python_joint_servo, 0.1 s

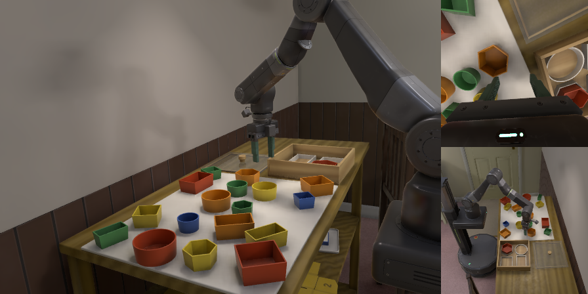R joints 19 51 71 0 58 -2, 587 -252 919, 0 0 -100, -29 -96 1, 66. Torso joints 481. Base. Camera 70 786 1243, 54 -81 -24, -84 -54 -6
arm.servo_j([0.331, 0.882, 1.245, -0.007, 1.015, -0.032])
arm.gripper.move(0.066)
torso.move(0.481)
base.move(0.000, 0.000, 0.000)

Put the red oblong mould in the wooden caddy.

arm.servo_j([0.254, 0.927, 1.149, 0.004, 1.066, -0.013])
